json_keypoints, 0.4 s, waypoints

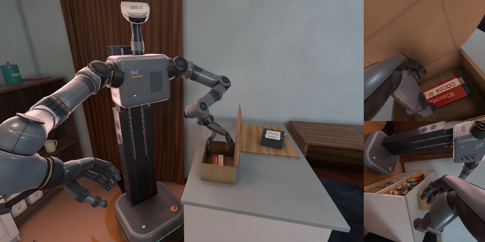R 575 -376 245, 35 56 -75, -85 53 0, 45, tips 17 16 123, 26 78 124, 6 78 124, -15 78 121. L 448 197 115, 6 -7 -100, -66 -75 1, 72, tips 17 -2 124, 28 -90 125, 6 -91 125, -17 -91 121. Base. Camera 1007 -454 597, -74 56 -37, 61 79 -1
{"right": {"points": [533.0, -442.8, 334.7, 602.8, -392.9, 244.7, 547.6, -358.2, 244.8], "thumb": [17.0, 16.2, 123.3], "index": [26.4, 77.8, 124.4], "middle": [5.6, 78.0, 124.4], "ring": [-15.4, 78.2, 121.2]}, "left": {"points": [440.5, 204.4, 234.1, 417.3, 162.3, 115.0, 478.3, 230.9, 114.2], "thumb": [16.7, -2.2, 123.8], "index": [27.5, -90.4, 124.7], "middle": [5.6, -90.6, 124.8], "ring": [-16.5, -90.8, 121.2]}, "base": [0.0, 0.0, 0.000]}

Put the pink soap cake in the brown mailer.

{"right": {"points": [533.8, -443.7, 334.4, 603.6, -393.9, 244.4, 548.1, -359.1, 244.4], "thumb": [17.0, 15.9, 123.3], "index": [26.1, 77.8, 124.3], "middle": [5.6, 78.6, 124.2], "ring": [-15.8, 78.0, 121.2]}, "left": {"points": [435.6, 212.5, 280.8, 404.6, 172.6, 162.8, 436.8, 258.0, 160.8], "thumb": [16.7, -3.5, 123.8], "index": [27.5, -89.9, 124.7], "middle": [5.6, -89.6, 124.8], "ring": [-16.6, -90.3, 121.2]}}
